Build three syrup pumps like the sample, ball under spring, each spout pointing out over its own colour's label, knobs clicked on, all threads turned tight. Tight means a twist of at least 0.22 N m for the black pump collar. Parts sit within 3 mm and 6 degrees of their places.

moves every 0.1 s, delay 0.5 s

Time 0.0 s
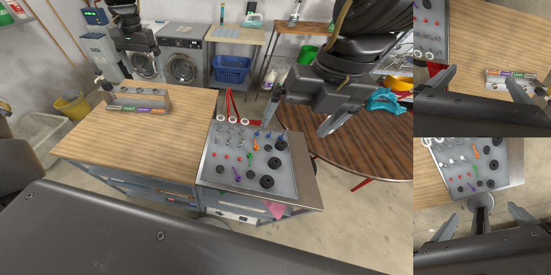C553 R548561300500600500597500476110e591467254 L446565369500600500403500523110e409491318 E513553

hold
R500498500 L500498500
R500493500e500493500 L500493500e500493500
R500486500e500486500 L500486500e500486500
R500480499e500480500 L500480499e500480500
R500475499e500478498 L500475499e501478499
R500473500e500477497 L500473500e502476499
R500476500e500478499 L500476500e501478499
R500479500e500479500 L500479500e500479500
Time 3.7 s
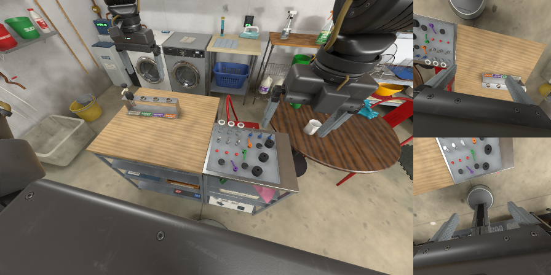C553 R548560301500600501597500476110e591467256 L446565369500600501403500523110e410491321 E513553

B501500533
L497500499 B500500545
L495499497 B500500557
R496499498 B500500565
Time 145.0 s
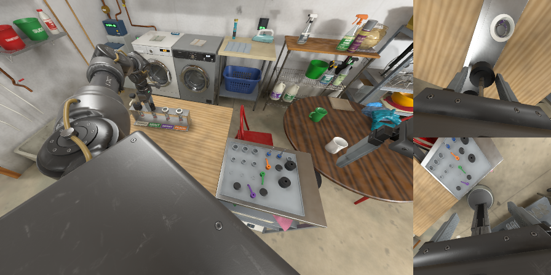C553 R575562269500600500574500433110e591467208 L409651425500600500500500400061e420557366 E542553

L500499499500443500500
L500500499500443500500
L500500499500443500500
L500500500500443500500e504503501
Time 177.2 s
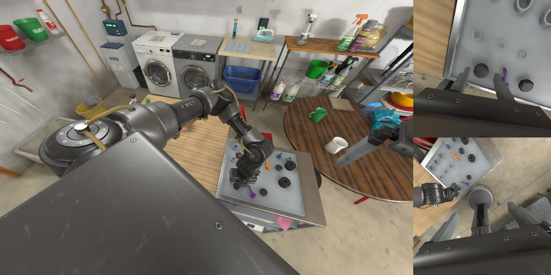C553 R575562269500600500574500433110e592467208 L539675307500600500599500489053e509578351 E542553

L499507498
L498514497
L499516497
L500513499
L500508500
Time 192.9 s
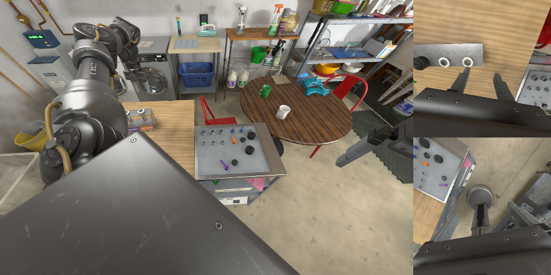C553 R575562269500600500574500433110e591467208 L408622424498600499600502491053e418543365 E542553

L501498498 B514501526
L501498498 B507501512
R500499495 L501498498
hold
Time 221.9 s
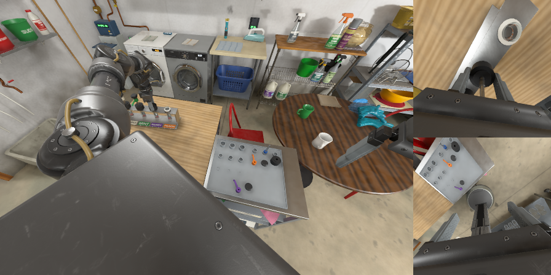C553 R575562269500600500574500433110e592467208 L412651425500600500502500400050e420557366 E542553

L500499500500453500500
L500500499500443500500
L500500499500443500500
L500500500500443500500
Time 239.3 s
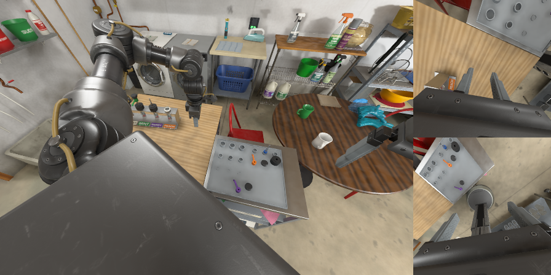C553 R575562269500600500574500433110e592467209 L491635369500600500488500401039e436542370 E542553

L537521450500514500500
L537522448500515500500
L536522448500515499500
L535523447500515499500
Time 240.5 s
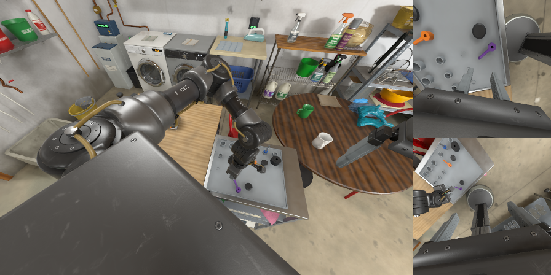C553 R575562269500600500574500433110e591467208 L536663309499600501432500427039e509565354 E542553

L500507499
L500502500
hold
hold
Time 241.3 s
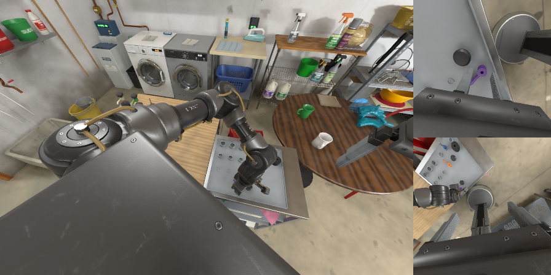C553 R575562269500600500574500433110e591467208 L540676301500600500425500434039e514577347 E542553

L499512501
L499507500
hold
hold
L500500500501501500479
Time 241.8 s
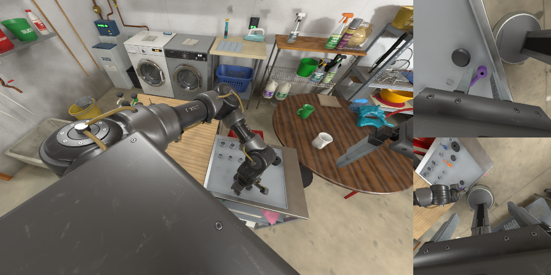C553 R575562269500600500574500433110e592467208 L540680301500600500425500434039e513580347 E542553

hold
L500500500500500500500
hold
hold
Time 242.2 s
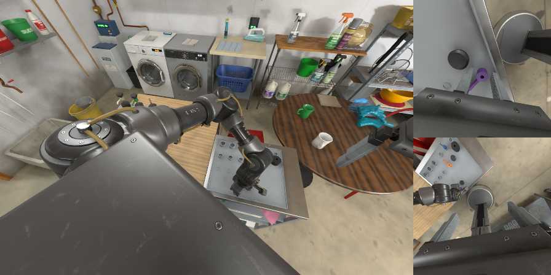C553 R575562269500600500574500433110e592467208 L540682301500600500425500434039e513582346 E542553

hold
hold
hold
L498491503500499500504
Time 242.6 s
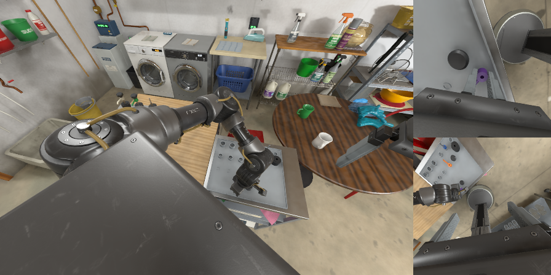C553 R575562269500600500574500433110e592467208 L540682301500600500425500434022e513582346 E542553

L495482508500496500500
L486476523500487500500
L476474538500479500500
L469474548500473500500
L466477553500471500500
L465480554500471500500
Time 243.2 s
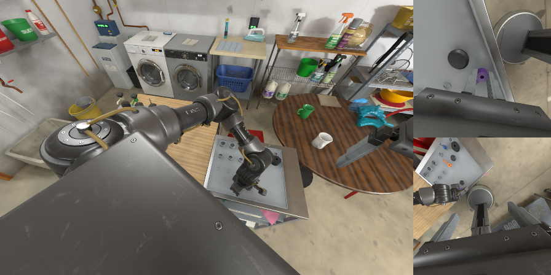C553 R575562269500600500574500433110e591467208 L539680302500600500425500433022e512579348 E542553

L464480553500471500500e440477525
L465481550500472500500
L465482548500473500500
L464483547500474501500
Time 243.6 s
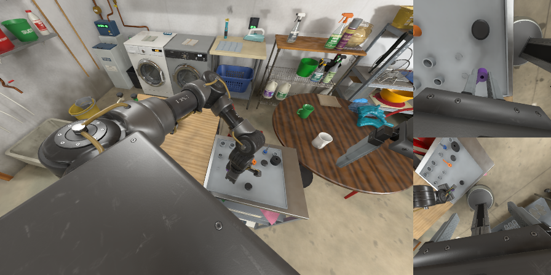C553 R575562269500600500574500433110e592467208 L529669319500600500450500413021e493570362 E542553

L464483545500475501500
L464483543500475500500
L463483543500474500500e451485498
L460482543500474500500e451485495
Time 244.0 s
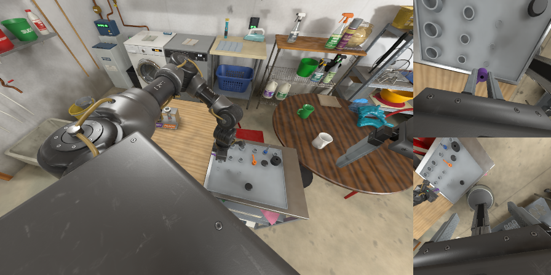C553 R575562269500600500574500433110e592467208 L515661340501600500490500401021e467562371 E542553

L459482541500474500500e453488493
L458483539501474500500e456491492
L458483537501474501500
L457482536500475501500
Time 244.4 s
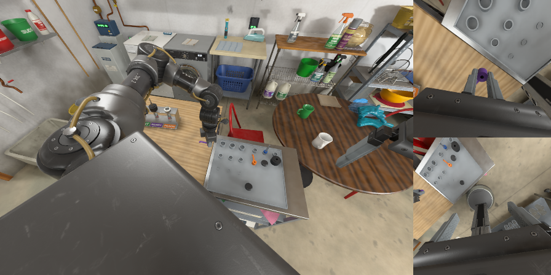C553 R575562269500600500574500433110e592467208 L499654359500600500527500404021e445555372 E542553

L455482536500474501500
L452481537500473500500
L449481536500472500500
L446481536501471500500
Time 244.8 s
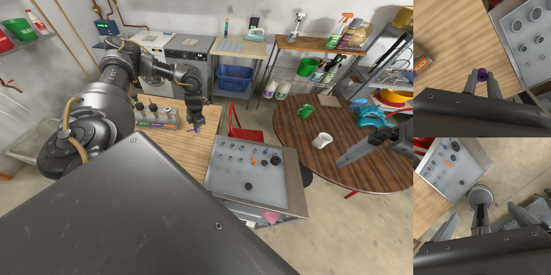C553 R575562269500600500574500433110e592467208 L482647377501600500562500421021e426551368 E542553

L445481535501470501500
L444481534500470501500e488493492
L444480533500471501500e493490495
L446481532501472501500e498492498
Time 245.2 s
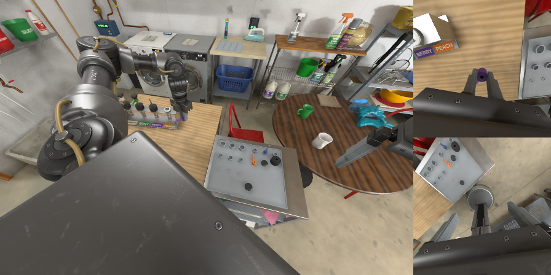C553 R575562269500600500574500433110e592467209 L462639392501600499587499451021e412550363 E542553

L449483529501474501500e504495502
L456487524500478501500e511495506
L465493520500483501500
L478502514500490502500
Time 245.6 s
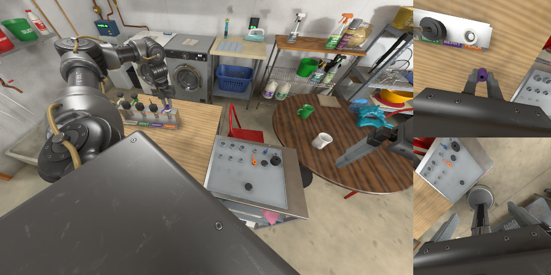C553 R575562269500600500574500433110e592468209 L439631407501600499600499492021e406547359 E542553

L489509507
L497509503
L498505501501501500500
L500502500
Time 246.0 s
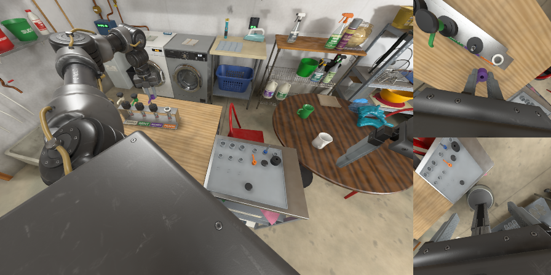C553 R575562269500600500574500433110e592467208 L419624418501600500596499528021e409545361 E542553

hold
hold
hold
hold
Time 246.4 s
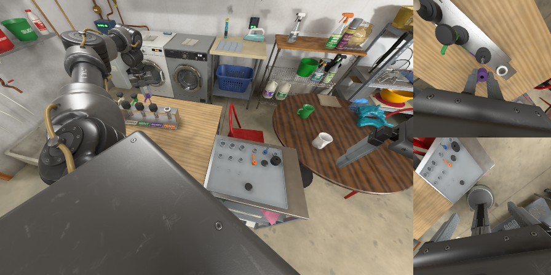C553 R575562269500600500574500433110e592467208 L414627421500600500594500533021e411546362 E542553

hold
hold
L497502504
L495503509
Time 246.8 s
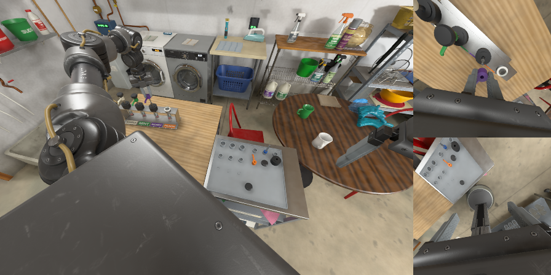C553 R575562269500600500574500433110e592467208 L414628421500600500594500533021e411546362 E542553

L496503509
L498502507
L499503504
L499503501
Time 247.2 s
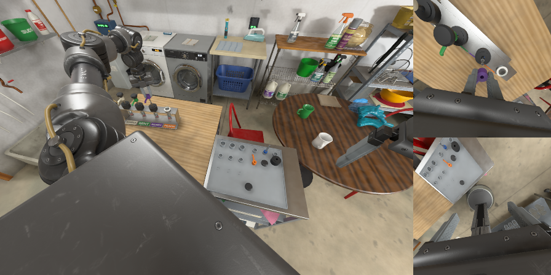C553 R575562269500600500574500433110e592467208 L414628422500600500595500533021e412547362 E542553

L500504499
L500505499
L500505500
L500505500
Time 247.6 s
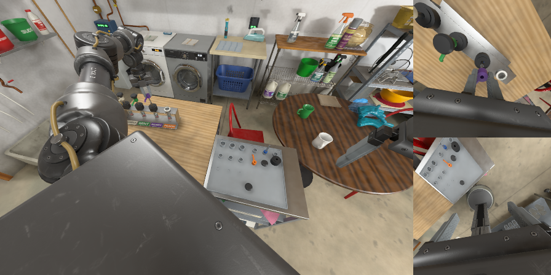C553 R575562269500600500574500433110e591467208 L412629425500600500595500533021e417548365 E542553

L501503500
hold
hold
hold
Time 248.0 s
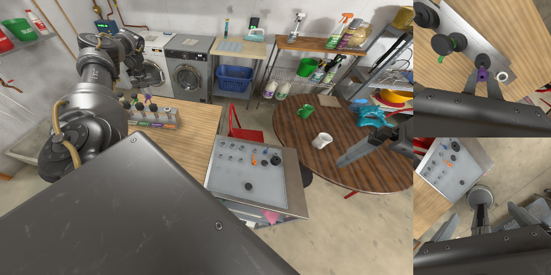C553 R575562269500600500574500433110e592467208 L412631425500600500595500533021e417549365 E542553

hold
L500507500
L500513500
L500514500
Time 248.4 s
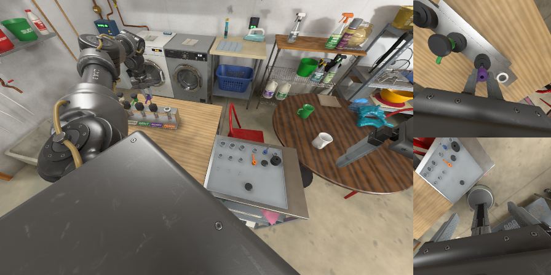C553 R575562269500600500574500433110e592467208 L412632425500600500595500533021e417549365 E542553

L501510500
L500505499
hold
hold
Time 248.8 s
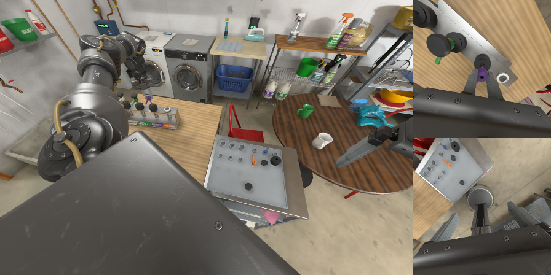C553 R575562269500600500574500433110e592467208 L412635425500600500594500533021e418551365 E542553

hold
L500500500500500500514
hold
hold
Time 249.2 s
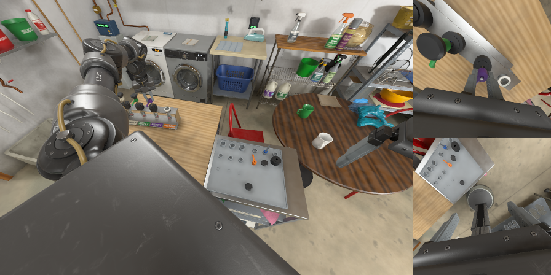C553 R575562269500600500574500433110e592467208 L412638424500600500595500533021e418552365 E542553

hold
hold
hold
L501490500
L501481500
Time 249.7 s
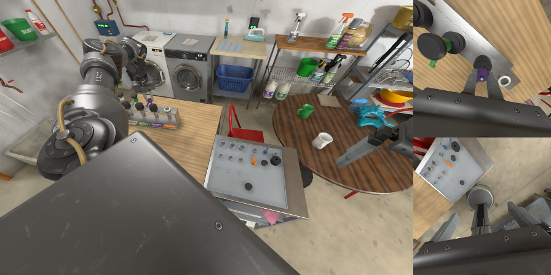C553 R575562269500600500574500433110e592467208 L412638425500600500595500533035e418552365 E542553

L502478498
L505482494
L518489484
L531497474499501500517
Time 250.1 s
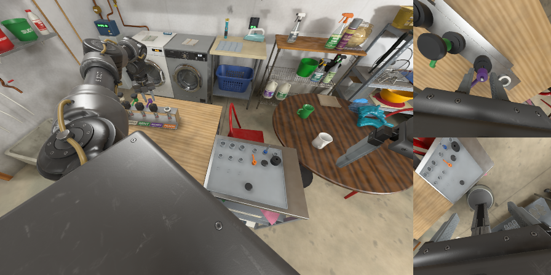C553 R575562269500600500574500433110e592467208 L412638424500600500595500533035e418552365 E542553

L541503466500502500500
L547507460500502500500
L550509457500502500500
L551510457499502499500e496501497
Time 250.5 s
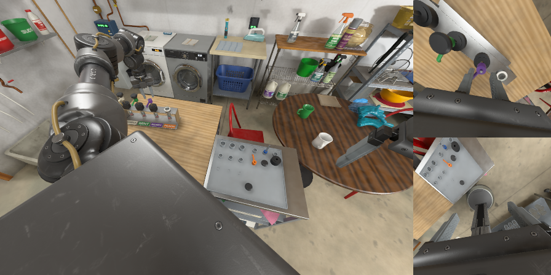C553 R575562269500600500574500433110e592467208 L414629423500600500594500533035e412547362 E542553

L551510457499502499500e503500502
L551510457499502499500e510498505
L551511457499503500500
L551510457
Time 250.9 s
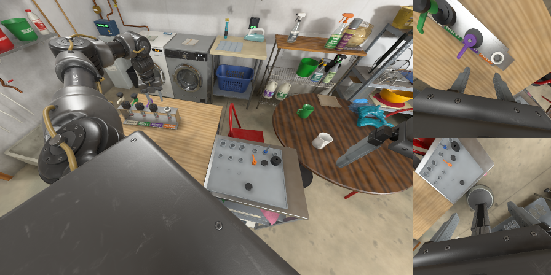C553 R575562269500600500574500433110e592467208 L432631408499600501595500530052e403549357 E542553

L551510457499502499500
L551511457499502499500
L551511457499502500500
L550510457499502500500
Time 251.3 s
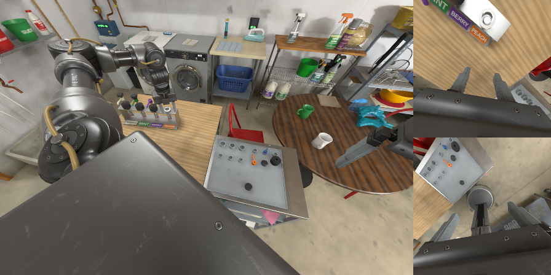C553 R575562269500600500574500433110e592467208 L453635391500600501596500527052e406548359 E542553

L550510457499503499500e553501516
L550510458
L550510457499502500500
L550510457500502500500
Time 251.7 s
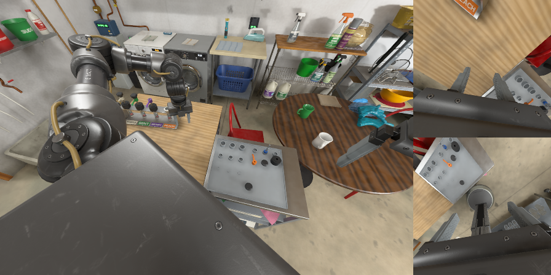C553 R575561269500600500574500433110e592467208 L474639373500600501597500524052e421549367 E542553

L550510458500503500500e572506500
L550511458e575500494
L549511459500502499500e573502487
L549512458500502499500e569508482
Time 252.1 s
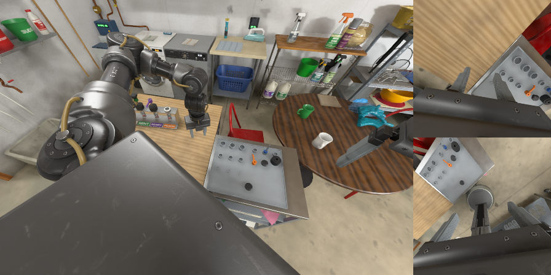C553 R575562269500600500574500433110e592467208 L495644355500600500598500521052e446551372 E542553

L548515458500503500500
L548517460
L545519462499502500500
L541520465499502499500
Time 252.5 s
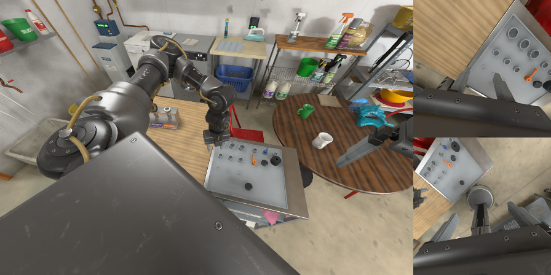C553 R575562269500600500574500433110e592467208 L515648337499600500598500518052e477553370 E542553

L535522470500502499500
L529523475
L523525481500501499500e524517477
L516526487500502499500e516517482
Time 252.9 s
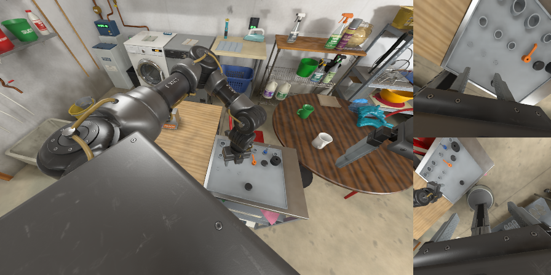C553 R575562269500600500574500433110e592467209 L536655320499600500599501515052e503560359 E542553

L509525492e508518488
L504520497e500521493
L500514500
L499507500
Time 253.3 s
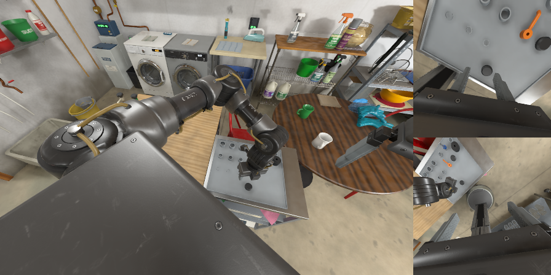C553 R575562269500600500574500433110e591467209 L550665308500600500599500513052e516569348 E542553

L500502500
hold
L500500500
hold
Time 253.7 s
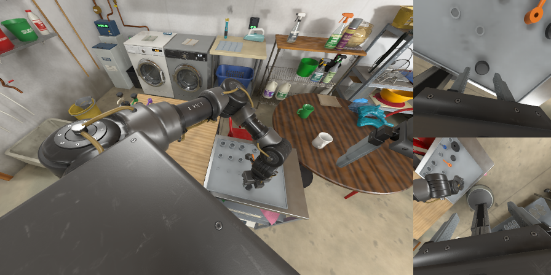C553 R575562269500600500574500433110e591467208 L554674305500600500599500511052e517576344 E542553

hold
L500507500
L500514500
L500517500
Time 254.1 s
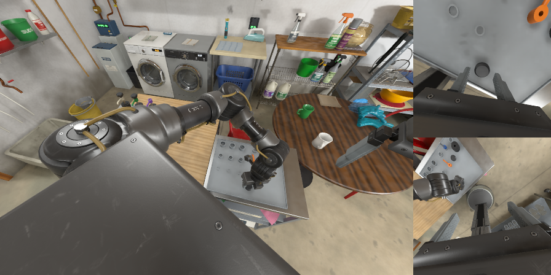C553 R575562269500600500574500433110e592467208 L554675305500600500599500511052e517577344 E542553

L500514500
L500508500
hold
hold
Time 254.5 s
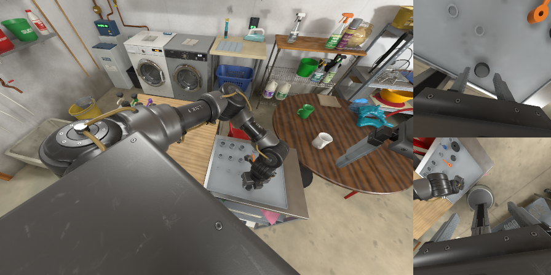C553 R575562269500600500574500433110e592467208 L554677305500600500599500511052e517579343 E542553

L500499500500500500474
hold
L500500500
hold
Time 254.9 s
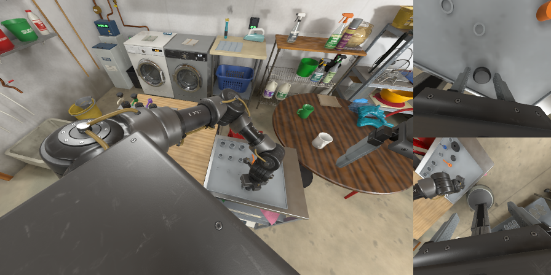C553 R575562269500600500574500433110e592467208 L554682305500600500599500511052e517581342 E542553

hold
hold
L499492502500500500490
L497484505
L493477513
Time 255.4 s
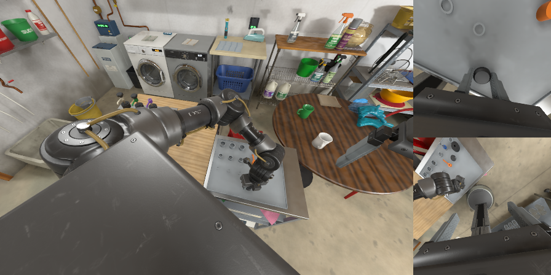C553 R575562269500600500574500433110e592467208 L554682305500600500599500511036e517581342 E542553

L487474523500501501500
L481473535500502500500
L476474545500502500500
L472477550500502500500e459472533
L469479553500502501500
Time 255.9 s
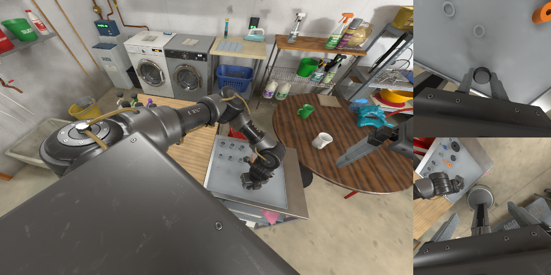C553 R575562269500600500574500433110e592467208 L553678307500600500599500511036e515577346 E542553

L467480554500503501500
L467482552
L467484550500502500500
L467485548500502500500
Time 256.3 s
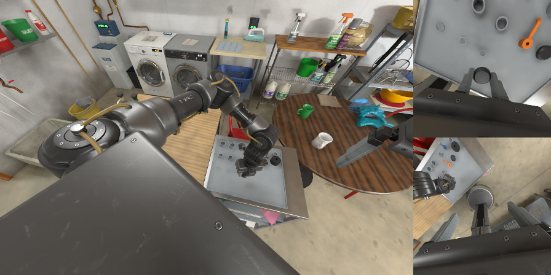C553 R575562269500600500574500433110e592467208 L544667322500600500600500509036e502567359 E542553

L466485546500502500500e455483511
L465486544500502500500e457483508
L465486541500502500500
L464486539500502501500
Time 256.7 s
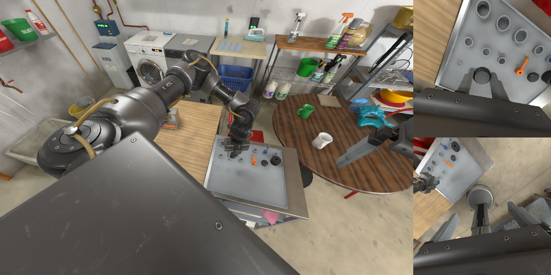C553 R575562269500600500574500433110e592467208 L531658345500600500600500505036e481558369 E542553

L464487535500502501500
L464487534501502500500
L463487531
L462486531500501500500e465489497
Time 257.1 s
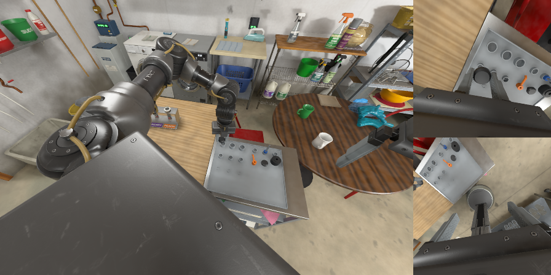C553 R575562269500600500574500433110e592467208 L517652364500600500600500502036e462552372 E542553

Re500500500 L460487529500502500500e468490495
L459487528e469490494
Re499503498 L457488525500502501500e468495493
L459486524e470494492
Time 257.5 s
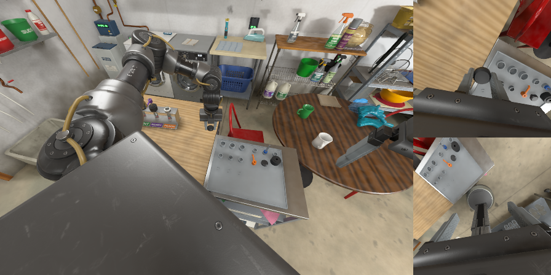C553 R575562269500600500574500433110e592467208 L501647379500600500600500499036e446548372 E542553

L457488523500502501500
L456486522
L452487521500502500500
L449486521501502500500
